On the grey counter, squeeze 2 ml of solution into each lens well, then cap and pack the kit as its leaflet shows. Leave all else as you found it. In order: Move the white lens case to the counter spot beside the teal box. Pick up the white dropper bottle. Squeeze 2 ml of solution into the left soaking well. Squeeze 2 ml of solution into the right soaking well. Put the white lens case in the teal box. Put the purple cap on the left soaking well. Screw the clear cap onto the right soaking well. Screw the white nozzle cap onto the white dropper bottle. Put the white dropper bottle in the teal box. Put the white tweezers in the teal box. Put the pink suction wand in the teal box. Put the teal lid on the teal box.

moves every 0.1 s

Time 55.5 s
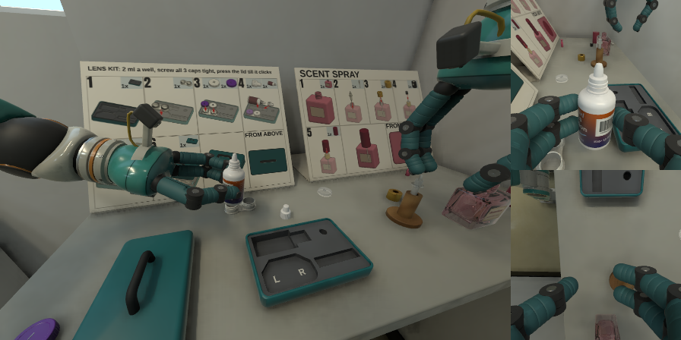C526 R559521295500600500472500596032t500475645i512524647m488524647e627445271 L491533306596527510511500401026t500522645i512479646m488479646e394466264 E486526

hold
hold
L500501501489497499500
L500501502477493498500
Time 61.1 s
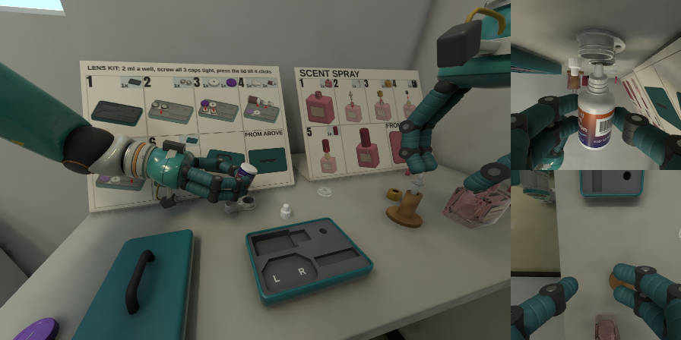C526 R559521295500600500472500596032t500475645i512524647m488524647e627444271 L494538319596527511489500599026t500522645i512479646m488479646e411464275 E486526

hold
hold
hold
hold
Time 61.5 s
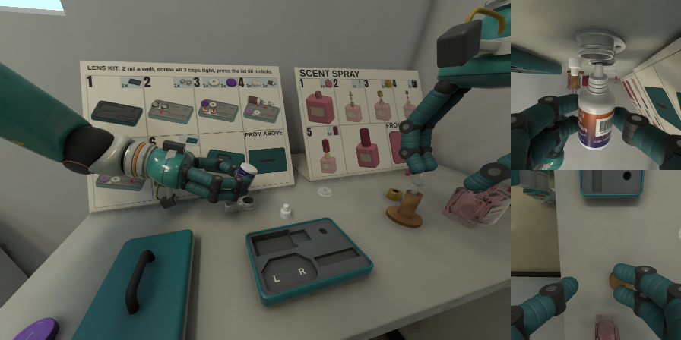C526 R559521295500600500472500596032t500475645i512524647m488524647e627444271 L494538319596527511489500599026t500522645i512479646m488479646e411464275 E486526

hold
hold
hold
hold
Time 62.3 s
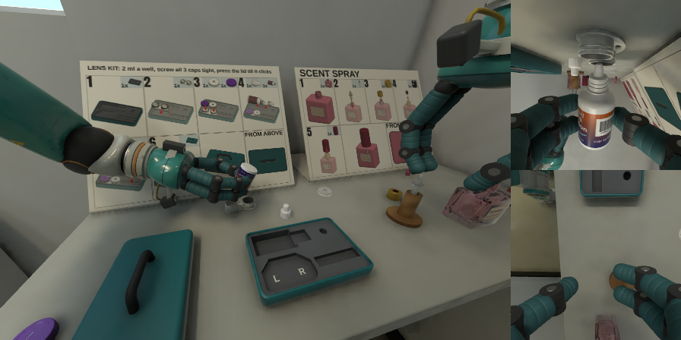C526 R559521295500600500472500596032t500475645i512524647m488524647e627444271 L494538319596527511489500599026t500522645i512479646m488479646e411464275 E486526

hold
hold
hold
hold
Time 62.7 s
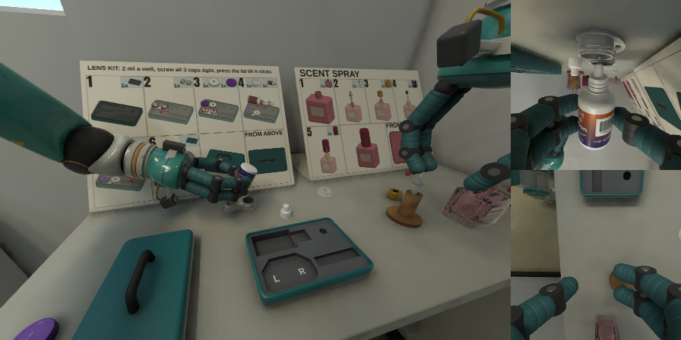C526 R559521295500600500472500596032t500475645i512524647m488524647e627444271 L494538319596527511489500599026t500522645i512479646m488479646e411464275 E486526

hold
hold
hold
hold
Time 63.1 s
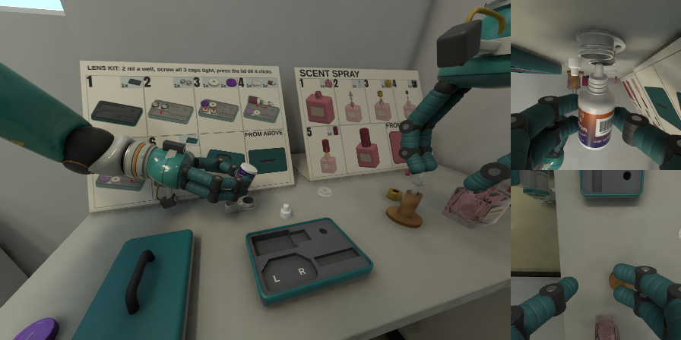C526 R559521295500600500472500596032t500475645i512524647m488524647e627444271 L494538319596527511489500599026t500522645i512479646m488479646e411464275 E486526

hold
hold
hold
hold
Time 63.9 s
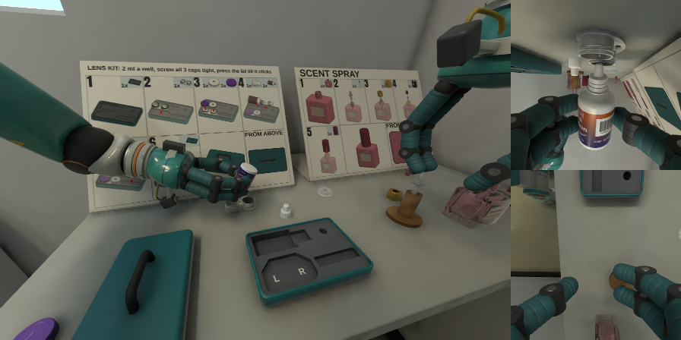C526 R559521295500600500472500596032t500475645i512524647m488524647e627444271 L494538319596527511489500599026t500522645i512479646m488479646e411464275 E486526

hold
hold
hold
hold
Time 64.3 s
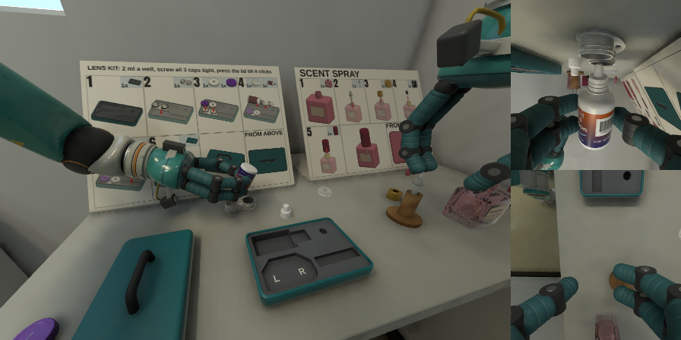C526 R559521295500600500472500596032t500475645i512524647m488524647e627444271 L494538319596527511489500599026t500522645i512479646m488479646e411464275 E486526

hold
hold
hold
hold
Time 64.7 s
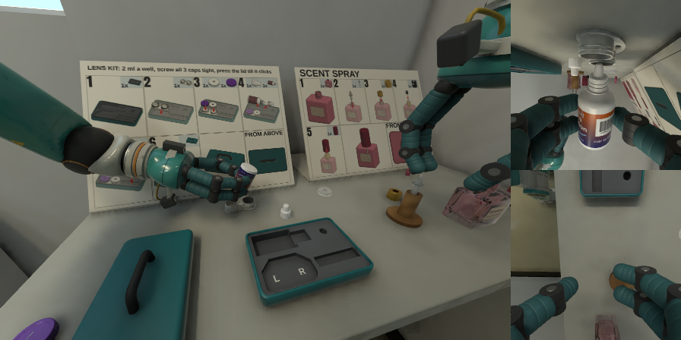C526 R559521295500600500472500596032t500475645i512524647m488524647e627444271 L494538319596527511489500599026t500522645i512479646m488479646e411464275 E486526

hold
hold
hold
hold
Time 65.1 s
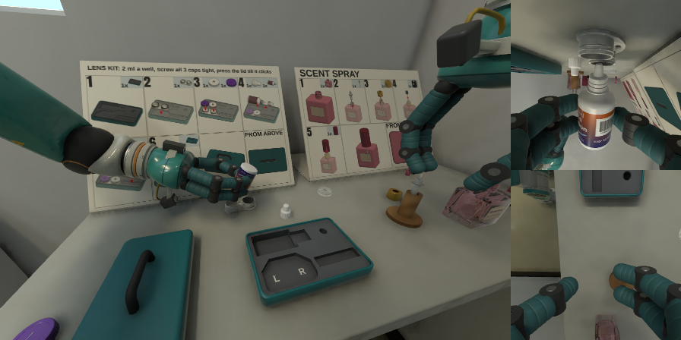C526 R559521295500600500472500596032t500475645i512524647m488524647e627444271 L494538319596527511489500599026t500522645i512479646m488479646e411464275 E486526

hold
hold
hold
hold
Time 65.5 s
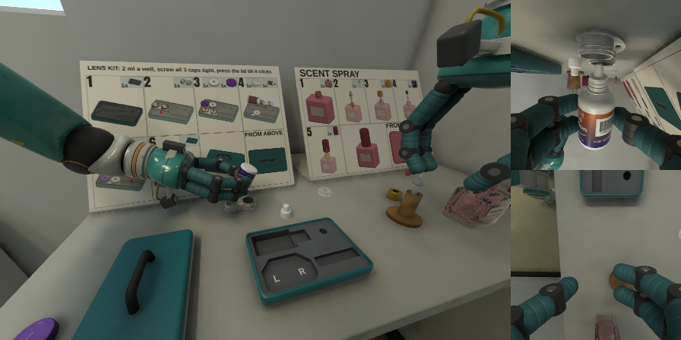C526 R559521295500600500472500596032t500475645i512524647m488524647e627444271 L494538319596527511489500599026t500522645i512479646m488479646e411464275 E486526

hold
hold
hold
hold
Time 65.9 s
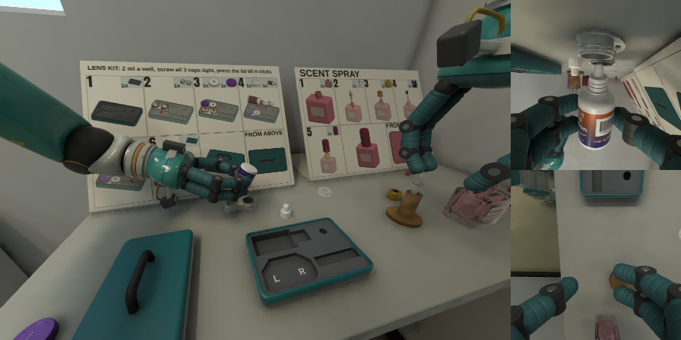C526 R559521295500600500472500596032t500475645i512524647m488524647e627444271 L494538319596527511489500599026t500522645i512479646m488479646e411464275 E486526

hold
hold
hold
hold
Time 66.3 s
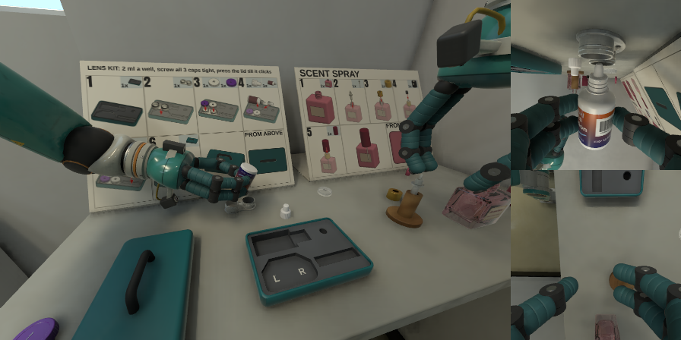C526 R559521295500600500472500596032t500475645i512524647m488524647e627444271 L494538319596527511489500599026t500522645i512479646m488479646e411464275 E486526

hold
hold
hold
hold
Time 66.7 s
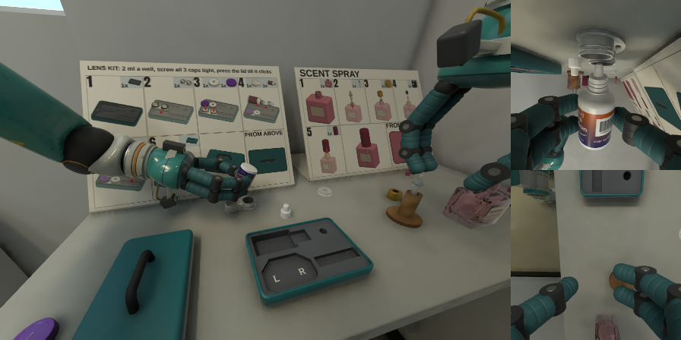C526 R559521295500600500472500596032t500475645i512524647m488524647e627444271 L494538319596527511489500599026t500522645i512479646m488479646e411464275 E486526

hold
hold
hold
hold
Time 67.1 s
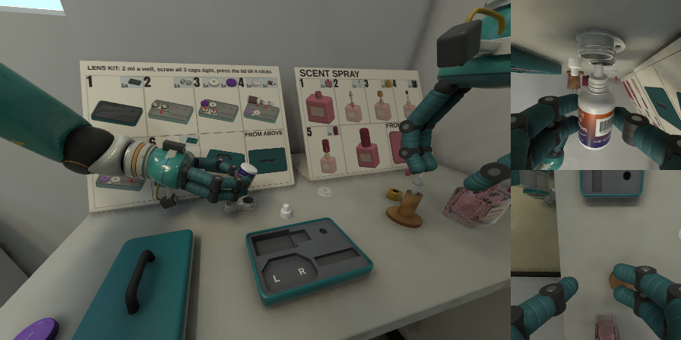C526 R559521295500600500472500596032t500475645i512524647m488524647e627444271 L494538319596527511489500599026t500522645i512479646m488479646e411464275 E486526

hold
hold
hold
hold
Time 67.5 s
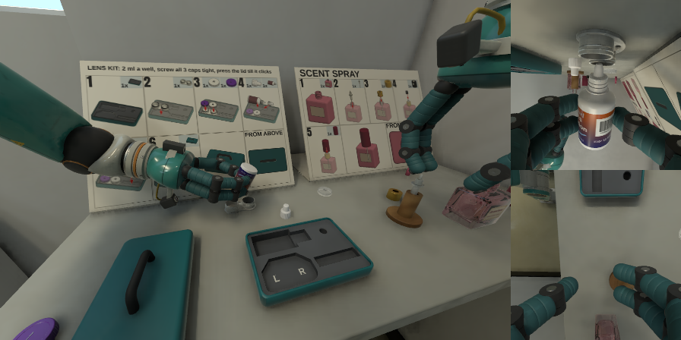C526 R559521295500600500472500596032t500475645i512524647m488524647e627444271 L494538319596527511489500599026t500522645i512479646m488479646e411464275 E486526

hold
hold
hold
hold
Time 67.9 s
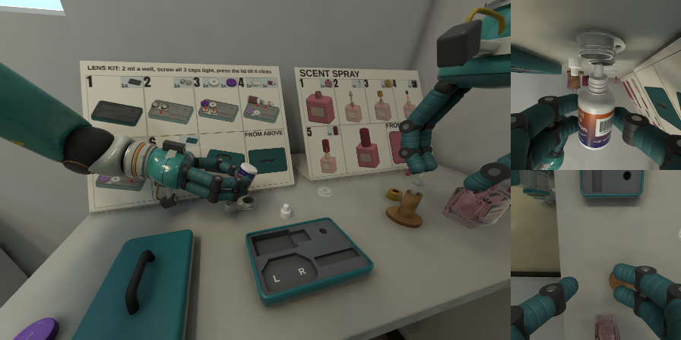C526 R559521295500600500472500596032t500475645i512524647m488524647e627444271 L494538319596527511489500599026t500522645i512479646m488479646e411464275 E486526

hold
hold
hold
hold
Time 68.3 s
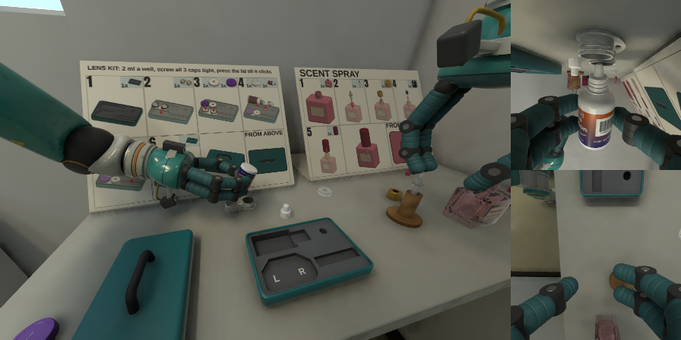C526 R559521295500600500472500596032t500475645i512524647m488524647e627444271 L494538319596527511489500599026t500522645i512479646m488479646e411464275 E486526

hold
hold
hold
hold
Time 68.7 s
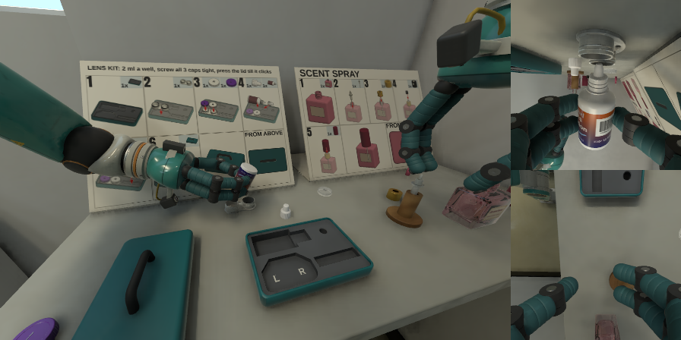C526 R559521295500600500472500596032t500475645i512524647m488524647e627444271 L494538319596527511489500599026t500522645i512479646m488479646e411464275 E486526

hold
hold
hold
hold
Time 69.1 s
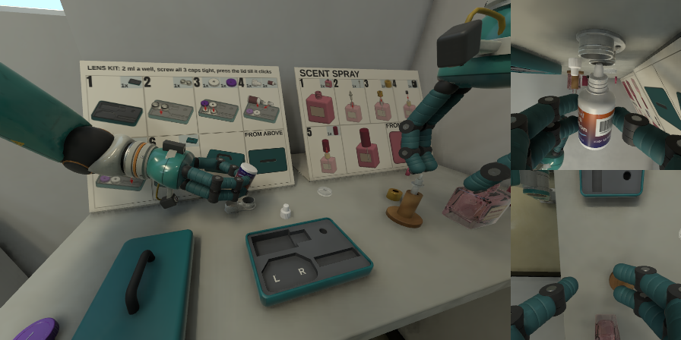C526 R559521295500600500472500596032t500475645i512524647m488524647e627444271 L494538319596527511489500599026t500522645i512479646m488479646e411464275 E486526

hold
hold
hold
hold
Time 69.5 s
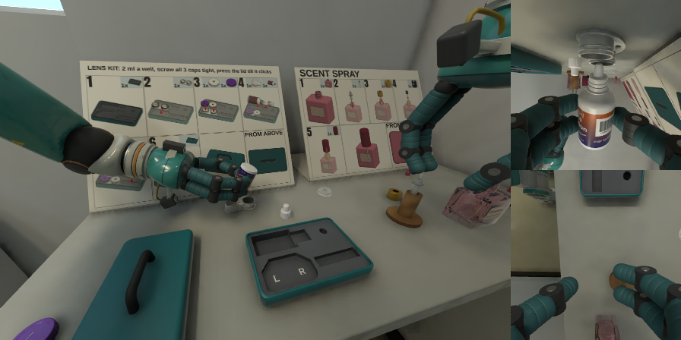C526 R559521295500600500472500596032t500475645i512524647m488524647e627444271 L494538319596527511489500599026t500522645i512479646m488479646e411464275 E486526

hold
hold
hold
hold
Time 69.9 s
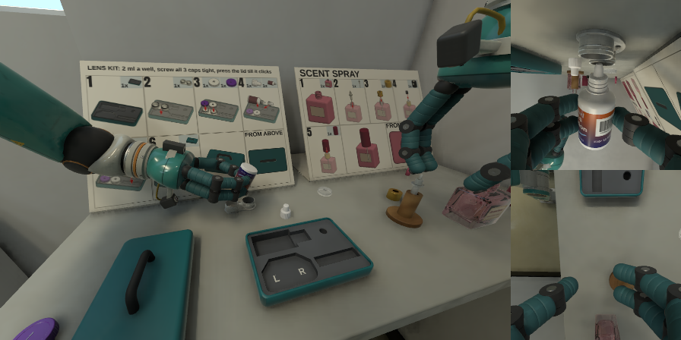C526 R559521295500600500472500596032t500475645i512524647m488524647e627444271 L494538319596527511489500599026t500522645i512479646m488479646e411464275 E486526

hold
hold
hold
hold
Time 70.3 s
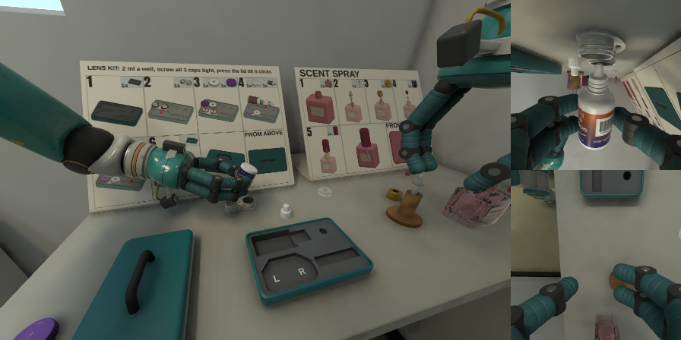C526 R559521295500600500472500596032t500475645i512524647m488524647e627444271 L494538319596527511489500599026t500522645i512479646m488479646e411464275 E486526

hold
hold
hold
hold
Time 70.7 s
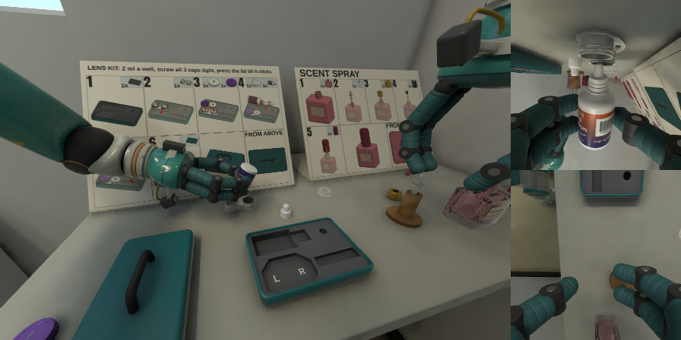C526 R559521295500600500472500596032t500475645i512524647m488524647e627444271 L494538319596527511489500599026t500522645i512479646m488479646e411464275 E486526

hold
hold
hold
hold
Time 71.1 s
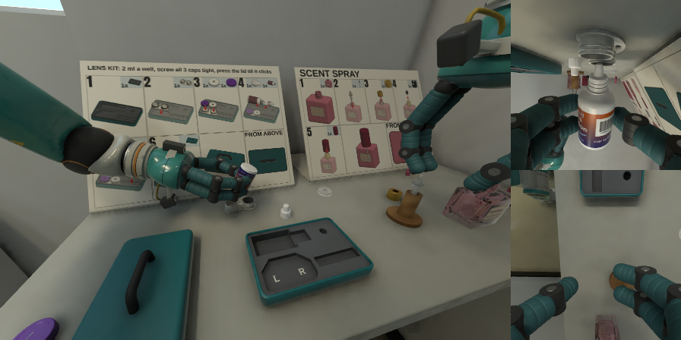C526 R559521295500600500472500596032t500475645i512524647m488524647e627444271 L494538319596527511489500599026t500522645i512479646m488479646e411464275 E486526

hold
hold
hold
hold
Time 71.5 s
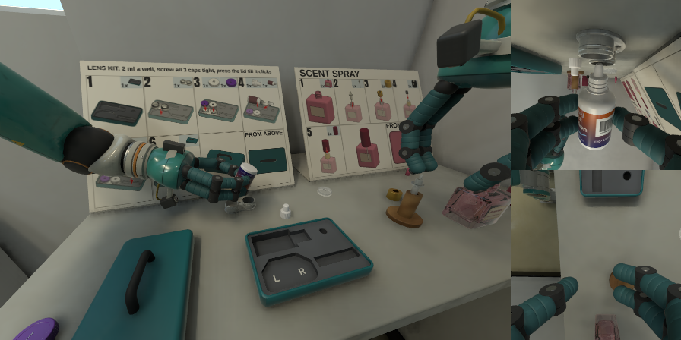C526 R559521295500600500472500596032t500475645i512524647m488524647e627444271 L494538319596527511489500599026t500522645i512479646m488479646e411464275 E486526

hold
hold
hold
hold
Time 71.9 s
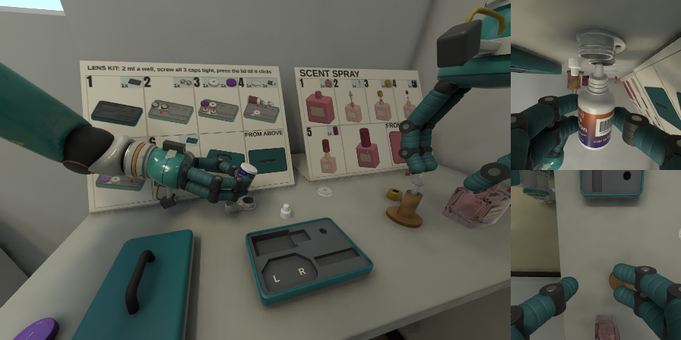C526 R559521295500600500472500596032t500475645i512524647m488524647e627444271 L494538319596527511489500599026t500522645i512479646m488479646e411464275 E486526

hold
hold
hold
hold
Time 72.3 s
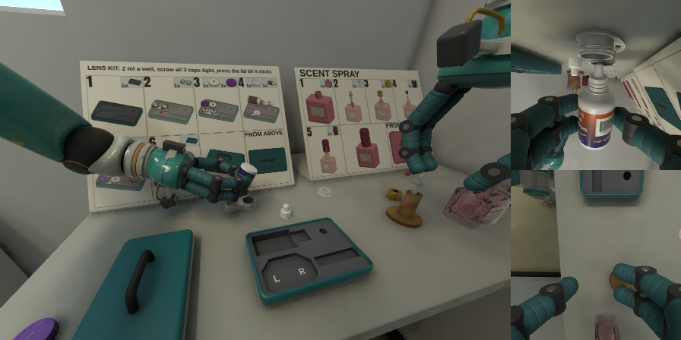C526 R559521295500600500472500596032t500475645i512524647m488524647e627444271 L494538319596527511489500599026t500522645i512479646m488479646e411464275 E486526

hold
hold
hold
hold
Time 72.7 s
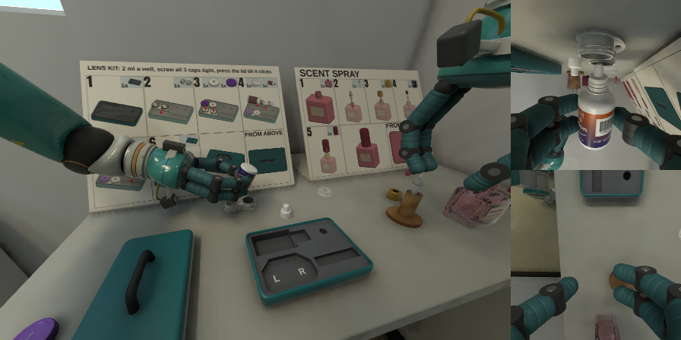C526 R559521295500600500472500596032t500475645i512524647m488524647e627444271 L494538319596527511489500599026t500522645i512479646m488479646e411464275 E486526

hold
hold
hold
hold
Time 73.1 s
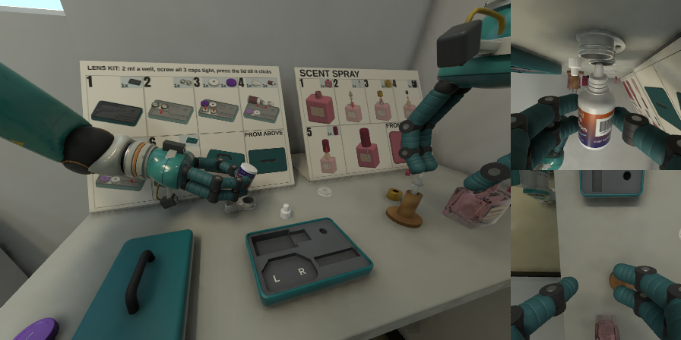C526 R559521295500600500472500596032t500475645i512524647m488524647e627444271 L494538319596527511489500599026t500522645i512479646m488479646e411464275 E486526

hold
hold
hold
hold
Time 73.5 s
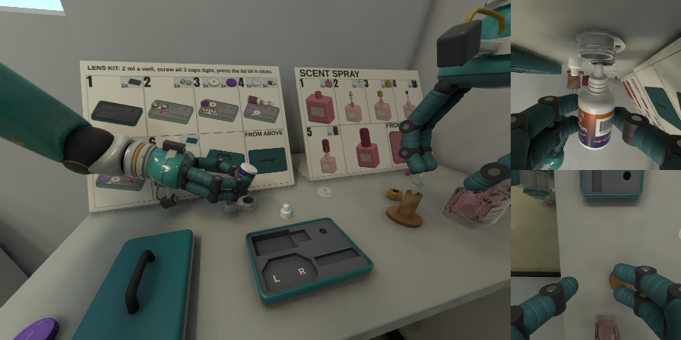C526 R559521295500600500472500596032t500475645i512524647m488524647e627444271 L494538319596527511489500599026t500522645i512479646m488479646e411464275 E486526

hold
hold
hold
hold
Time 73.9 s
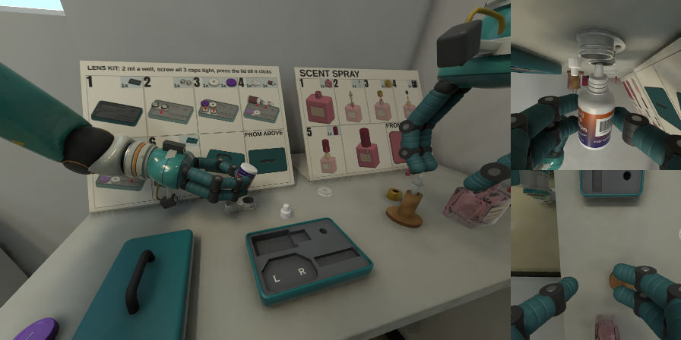C526 R559521295500600500472500596032t500475645i512524647m488524647e627444271 L494538319596527511489500599026t500522645i512479646m488479646e411464275 E486526

hold
hold
hold
hold
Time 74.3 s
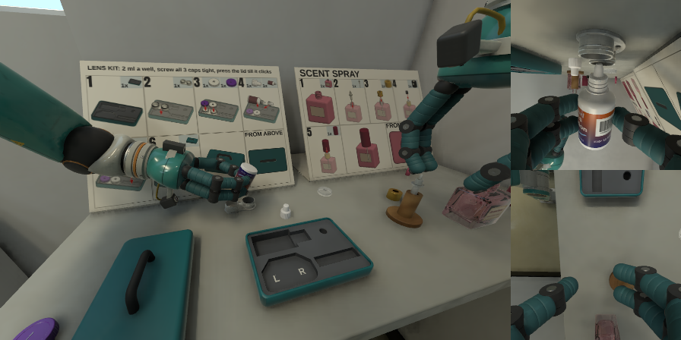C526 R559521295500600500472500596032t500475645i512524647m488524647e627444271 L494538319596527511489500599026t500522645i512479646m488479646e411464275 E486526

hold
hold
hold
hold
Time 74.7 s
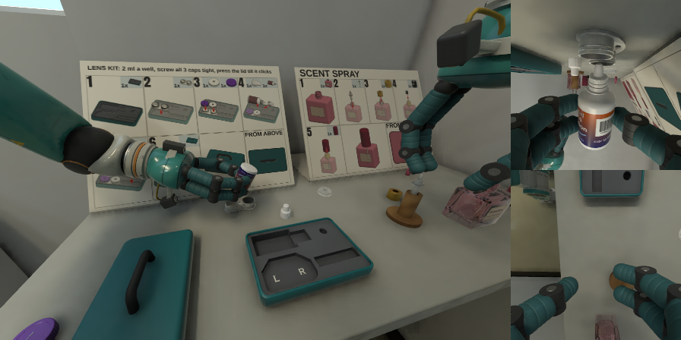C526 R559521295500600500472500596032t500475645i512524647m488524647e627444271 L494538319596527511489500599026t500522645i512479646m488479646e411464275 E486526

hold
hold
hold
hold
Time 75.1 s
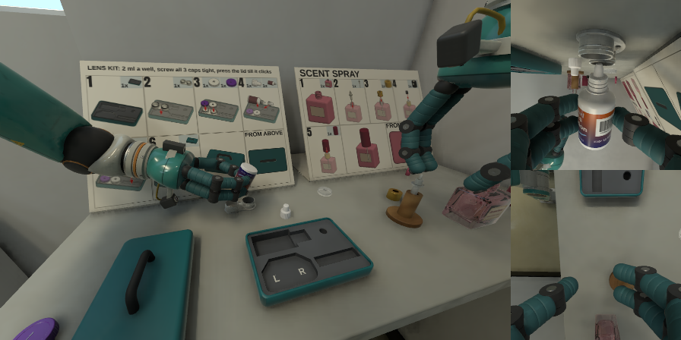C526 R559521295500600500472500596032t500475645i512524647m488524647e627444271 L494538319596527511489500599026t500522645i512479646m488479646e411464275 E486526

hold
hold
hold
hold
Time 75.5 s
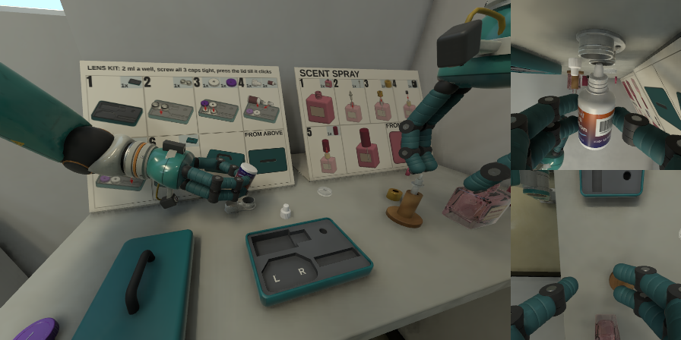C526 R559521295500600500472500596032t500475645i512524647m488524647e627444271 L494538319596527511489500599026t500522645i512479646m488479646e411464275 E486526

hold
hold
hold
hold
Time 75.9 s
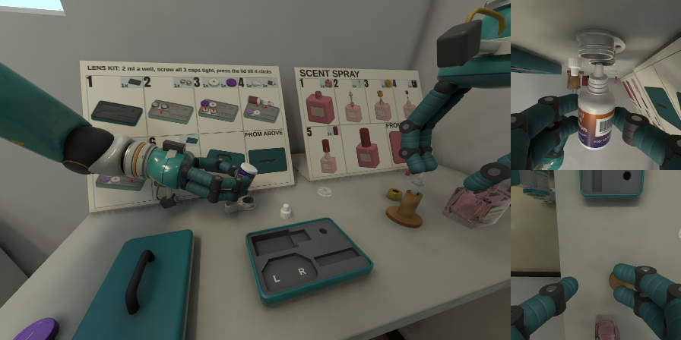C526 R559521295500600500472500596032t500475645i512524647m488524647e627444271 L494538319596527511489500599026t500522645i512479646m488479646e411464275 E486526

hold
hold
hold
hold
